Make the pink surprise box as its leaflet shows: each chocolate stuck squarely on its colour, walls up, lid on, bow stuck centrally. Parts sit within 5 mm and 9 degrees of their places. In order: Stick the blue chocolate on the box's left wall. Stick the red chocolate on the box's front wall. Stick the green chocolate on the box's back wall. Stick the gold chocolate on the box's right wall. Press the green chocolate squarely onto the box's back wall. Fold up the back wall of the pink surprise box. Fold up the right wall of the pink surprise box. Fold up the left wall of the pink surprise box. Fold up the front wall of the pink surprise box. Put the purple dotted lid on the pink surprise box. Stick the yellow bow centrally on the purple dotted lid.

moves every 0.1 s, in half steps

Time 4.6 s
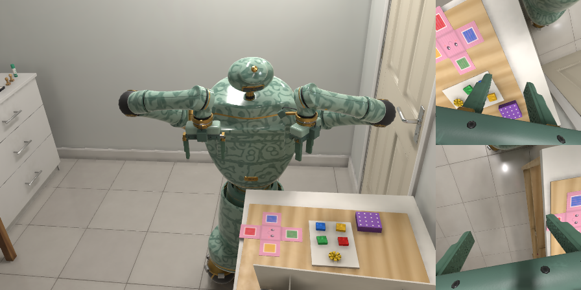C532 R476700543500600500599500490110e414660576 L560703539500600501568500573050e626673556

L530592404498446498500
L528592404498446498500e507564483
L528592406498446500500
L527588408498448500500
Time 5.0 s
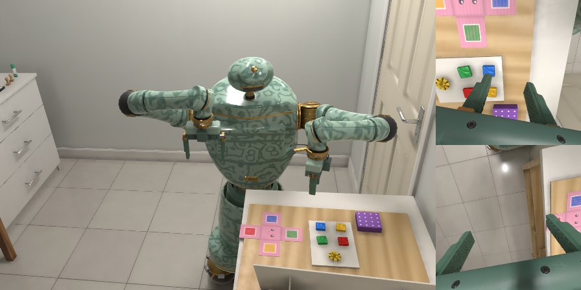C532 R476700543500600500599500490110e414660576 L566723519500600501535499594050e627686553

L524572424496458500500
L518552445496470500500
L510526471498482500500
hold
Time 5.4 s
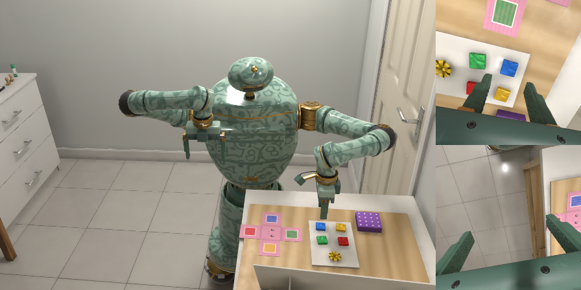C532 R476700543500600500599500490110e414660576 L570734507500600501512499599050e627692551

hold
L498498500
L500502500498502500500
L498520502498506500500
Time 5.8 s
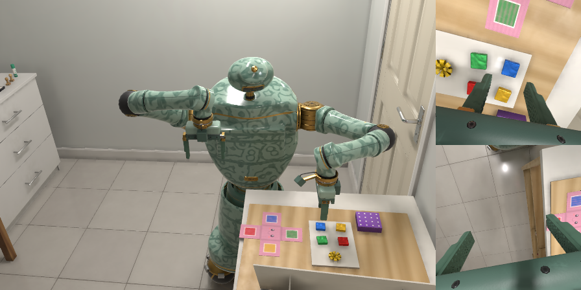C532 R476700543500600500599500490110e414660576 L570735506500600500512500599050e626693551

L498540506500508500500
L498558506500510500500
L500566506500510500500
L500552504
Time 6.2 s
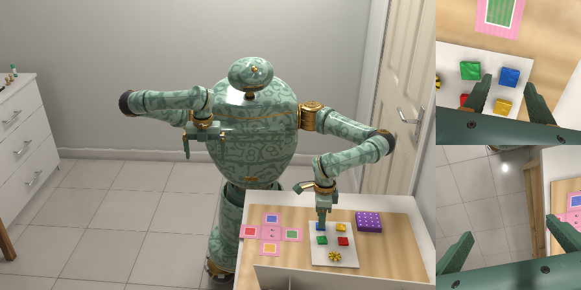C532 R476700543500600500599500490110e414660576 L569744507500600500518500598050e627698551

L500530502
L500512502
hold
hold
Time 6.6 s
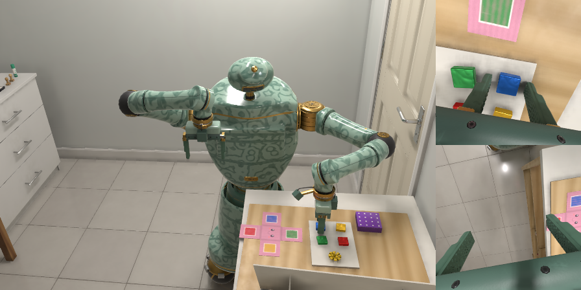C532 R476700543500600500599500490110e414660576 L569750507500600500519500598050e628701551

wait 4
L500496502
hold
hold
hold
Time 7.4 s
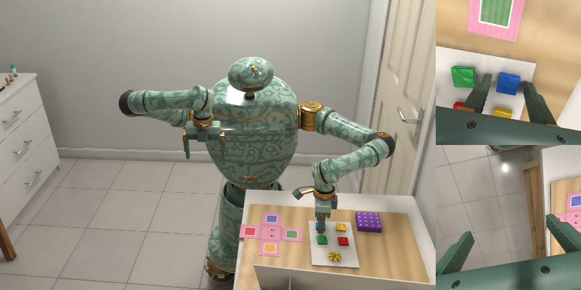C532 R476700543500600500599500490110e414660576 L569750508500600500519500598050e628700551

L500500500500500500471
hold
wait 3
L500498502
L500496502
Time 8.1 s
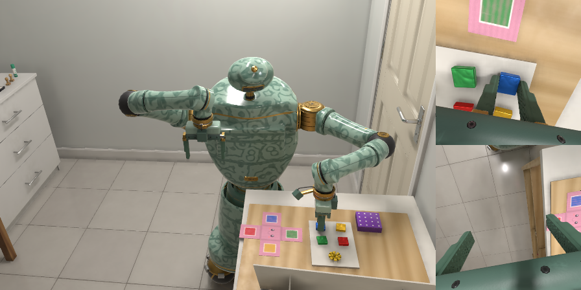C532 R476700543500600500599500490110e414660576 L569750508500600500519500598029e628700551

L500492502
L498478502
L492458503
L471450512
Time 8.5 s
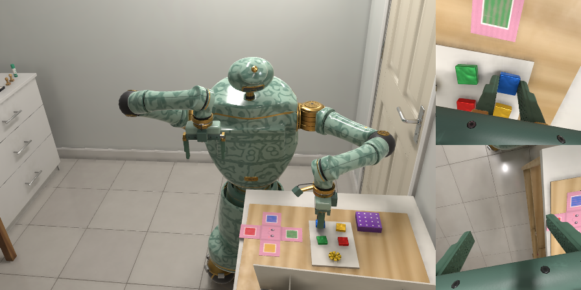C532 R476700543500600500599500490110e414660576 L568745508500600500519500598030e627698551

L438454525
L411466535500498498500
L401480540
L398488542500498500500
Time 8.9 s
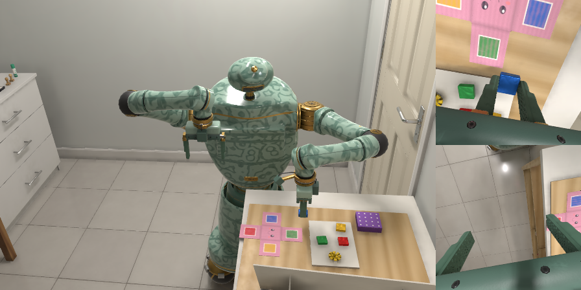C532 R476700543500600500599500490110e414660576 L552738514501600500518500598029e617694544

L396490542500496502500
L407490537e428506472
L428492528e439510479
L454496518e463504489
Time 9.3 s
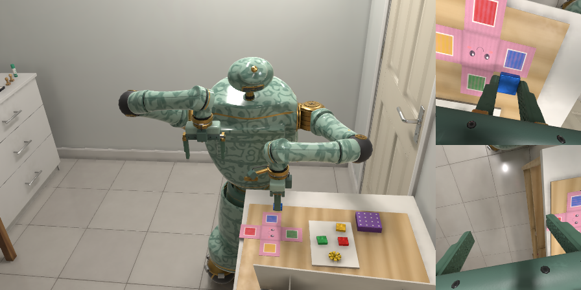C532 R476700543500600500599500490110e414660576 L535736520501600500516500599029e603695538

L481498511
hold
hold
hold
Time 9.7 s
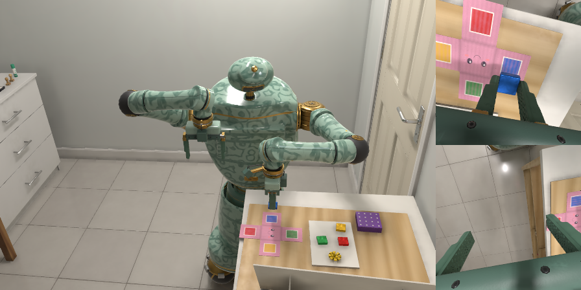C532 R476700543500600500599500490110e414660576 L531736522500600500516500599029e601695538

hold
L500518504
L498538506
L498554506
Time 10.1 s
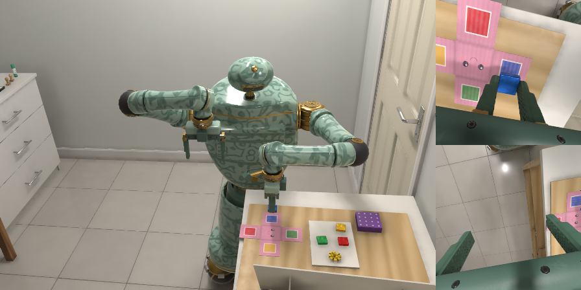C532 R476700543500600500599500490110e414660576 L530741523500600500516500599029e601697538

L500558506
L500546506
L500528504
L500512502
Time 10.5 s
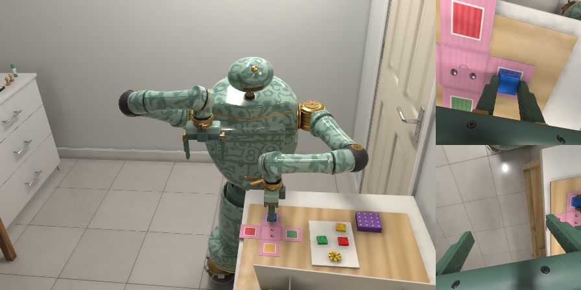C532 R476700543500600500599500490110e414660576 L530750523500600500516500599029e601703538

hold
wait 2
L500502500
L500506500
L500512502
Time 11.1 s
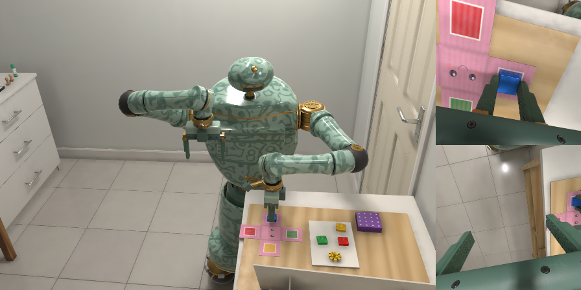C532 R476700543500600500599500490110e414660576 L530751523500600500516500599029e601704538

L500516502
hold
L502514502
hold
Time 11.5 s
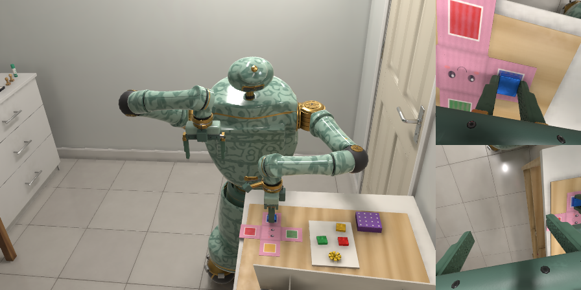C532 R476700543500600500599500490110e414660576 L530752523500600500516501599029e601704538

hold
hold
L500510502
L500512502
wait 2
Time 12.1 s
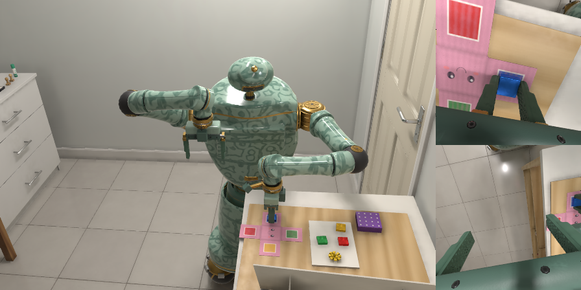C532 R476700543500600500599500490110e414660576 L530752523500600500516500599029e601705538

hold
L502512502
hold
L502512500
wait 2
L502506500
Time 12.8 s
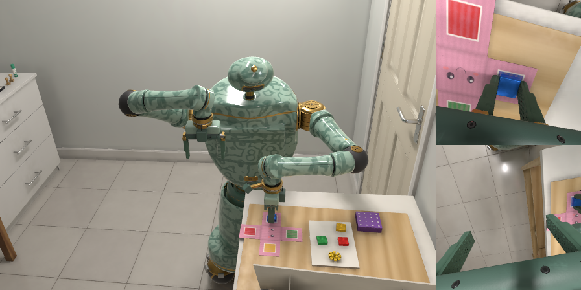C532 R476700543500600500599500490110e414660576 L530753523500600500516500599029e601705538

L502502502500500500510
hold
hold
L500502500
L500498500
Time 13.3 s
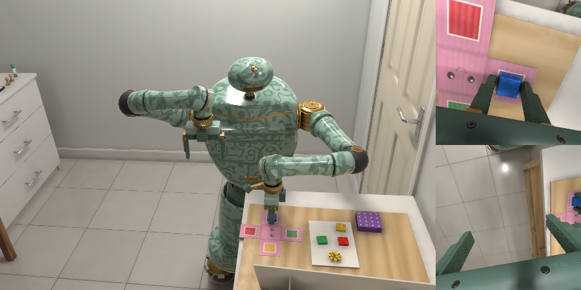C532 R476700543500600500599500490110e414660576 L530753523500600500516500599039e602705538

L500484500
L500468500
L500472502
hold
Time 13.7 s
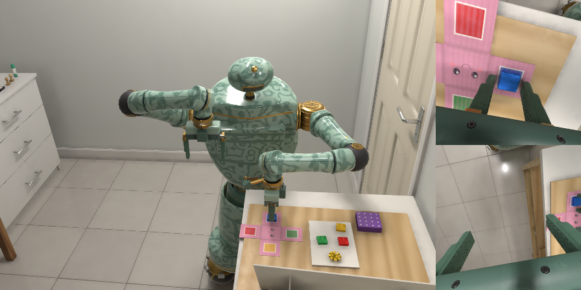C532 R476700543500600500599500490110e414660576 L530748523500600500516500599039e601702538

hold
L500500500500500500474
hold
hold
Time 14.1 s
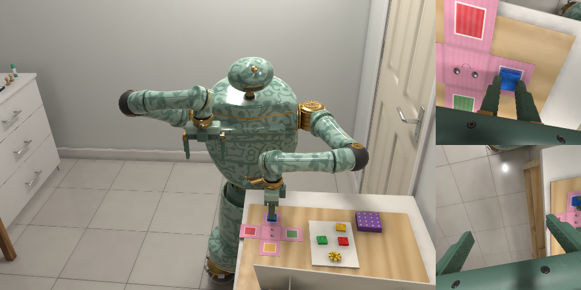C532 R476700543500600500599500490110e414660576 L530748523500600500516500599013e601702538

hold
hold
L500504502
L500510502
L500514500
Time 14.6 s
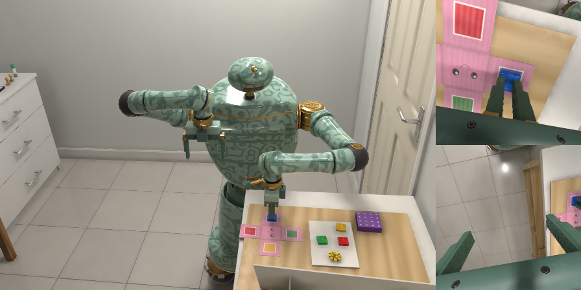C532 R476700543500600500599500490110e414660576 L530749523500600500516500599013e601703538

L500514500e500516500
hold
hold
hold
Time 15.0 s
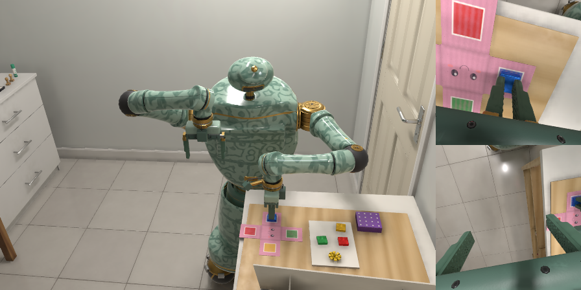C532 R476700543500600500599500490110e414660576 L530750523500600500516500599013e601704538

hold
L502512500
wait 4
L500502500
L502488500
L508464497
L521444490500500500537
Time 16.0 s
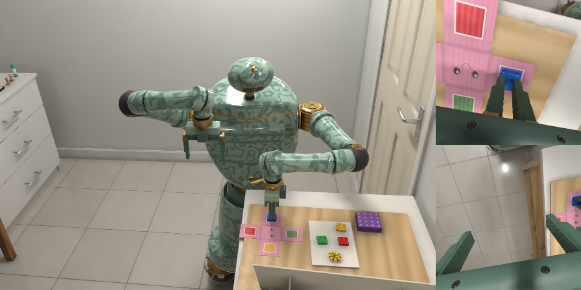C532 R476700543500600500599500490110e414660576 L531747523500600500516500599013e602702538

L555450470500498500500
L586466449
L607478436500498500500
L610484434500496500500
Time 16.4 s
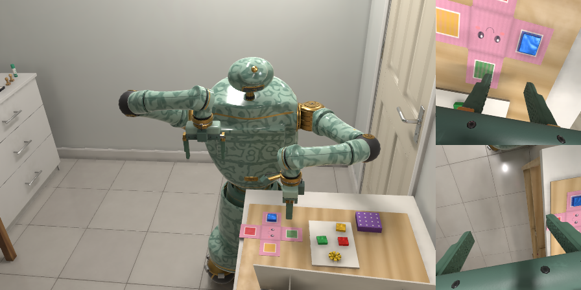C532 R476700543500600500599500490110e414660576 L544740515500600500516500599050e613695542

L609486436
L610486434e548492528
L612486435498498498500
L607488436498496498500
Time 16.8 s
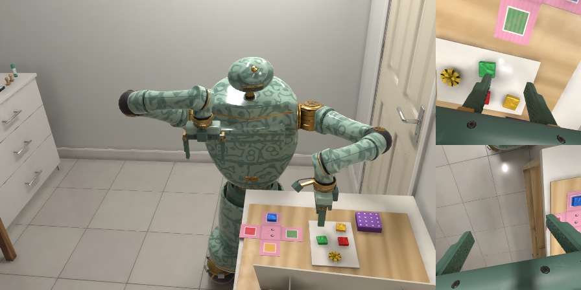C532 R476700543500600500599500490110e414660576 L570736500499600500514500599050e624693548

L588488449
L565492463
L534496481
L511498493
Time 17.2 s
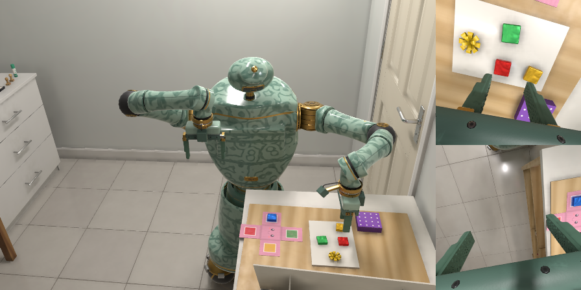C532 R476700543500600500599500490110e414660576 L584735492499600500512500599050e626691551

L500498500
hold
L500502500
L498520496500498500500
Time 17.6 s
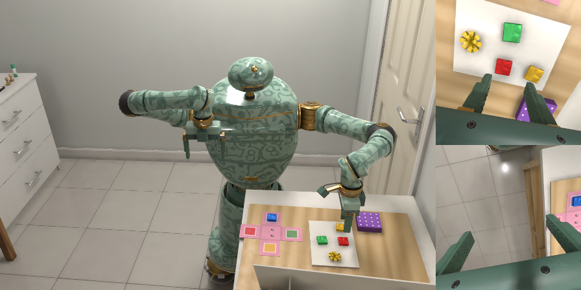C532 R476700543500600500599500490110e414660576 L584735492500600499512501599050e626691551

L497540492
L495558488500498500500
L495564488500498500500
L496550494
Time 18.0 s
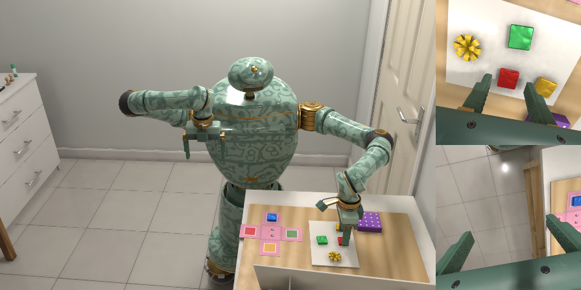C532 R476700543500600500599500490110e414660576 L583747489500600500511500599050e625697549

L500530500
L500510502
hold
hold
L502500500500500500471
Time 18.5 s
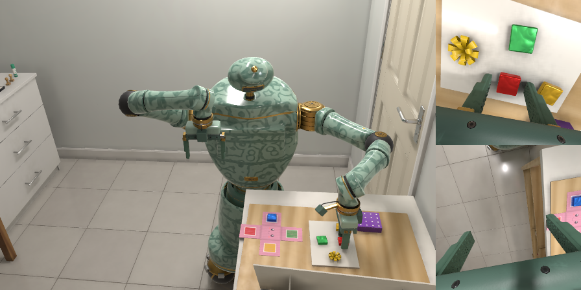C532 R476700543500600500599500490110e414660576 L583750489500600500511500599050e625699549

hold
hold
L500498502
hold
hold
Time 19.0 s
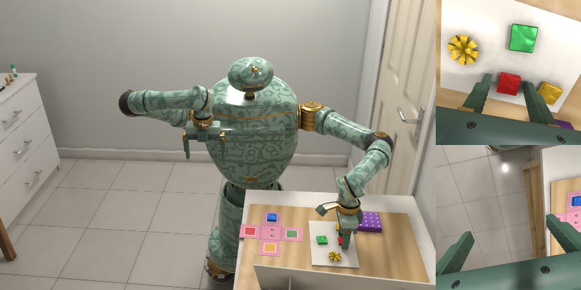C532 R476700543500600500599500490110e414660576 L583750489500600500511500599050e625699549

hold
hold
hold
L500498502500500500491
L500494502
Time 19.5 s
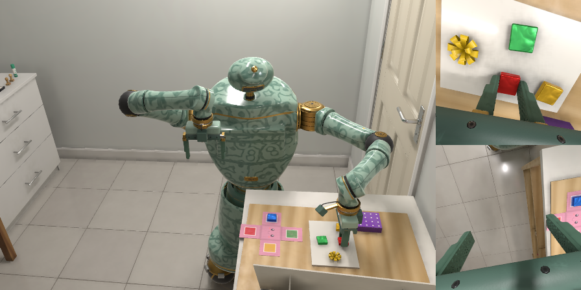C532 R476700543500600500599500490110e414660576 L583750489500600500510500599029e625699549

L500490500
L496476502
L488456505
L461448513
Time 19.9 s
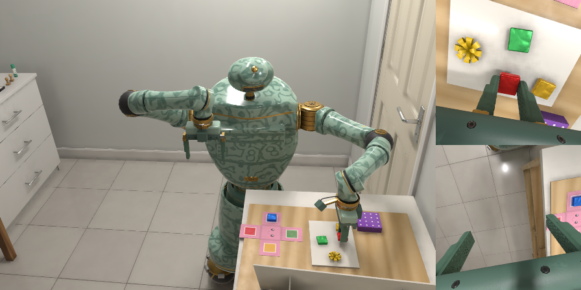C532 R476700543500600500599500490110e414660576 L581743490500600500510500599028e625696549

L420458524500502500500
L387474531
L377486534500504500500
L377492536e434506469
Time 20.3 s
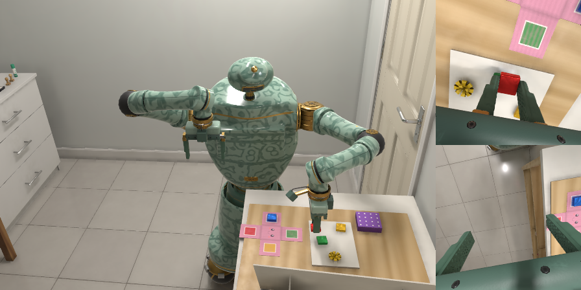C532 R476700543500600500599500490110e414660576 L558739496501600500513500599028e615693543

L377494536500504500500
L377494536
L375492536
L375492536500502502500
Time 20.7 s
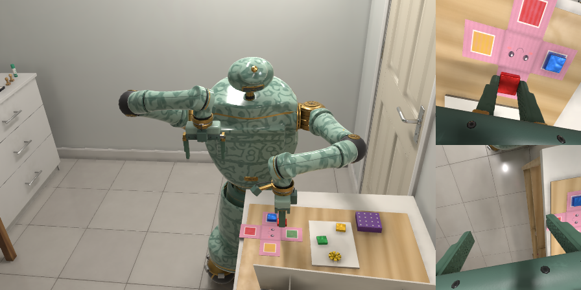C532 R476700543500600500599500490110e414660576 L533738503501600500514500599028e598693537

L377492536500504502500
L389494531
L414494525498502502500e428504498
L447496516498502502500
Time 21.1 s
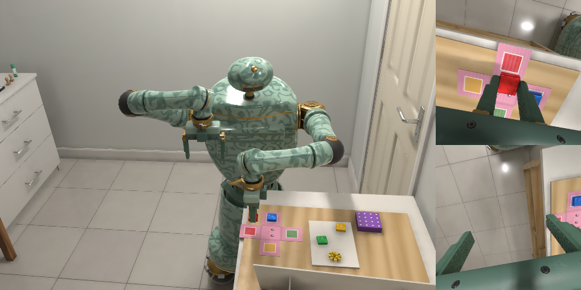C532 R476700543500600500599500490110e414660576 L513737508501600500516500599028e580692535

L477498508
hold
hold
hold
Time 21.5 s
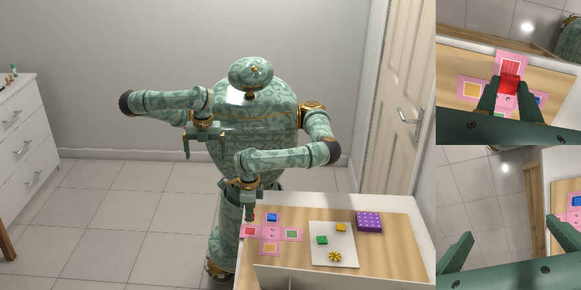C532 R476700543500600500599500490110e414660576 L510737509500600500516500599028e577693535

L500518502
L502538502
L502554504
L502556504
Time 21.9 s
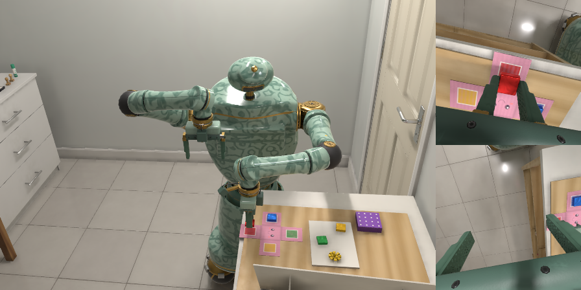C532 R476700543500600500599500490110e414660576 L510745509500600500516500599028e578697535

L500544504
L500528502
hold
hold
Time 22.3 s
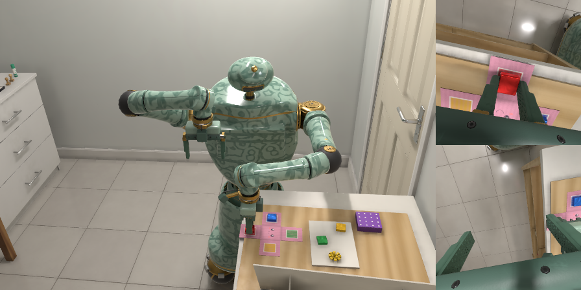C532 R476700543500600500599500490110e414660576 L510750509500600500516500599028e578701535

hold
L502506500
L502512500
L500512500
L500506500500500500510
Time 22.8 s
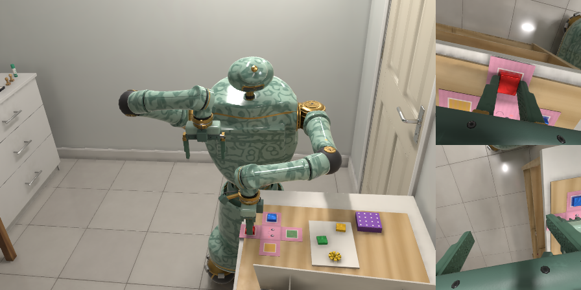C532 R476700543500600500599500490110e414660576 L510751509500600500516500599028e578702535

hold
hold
hold
L500494502
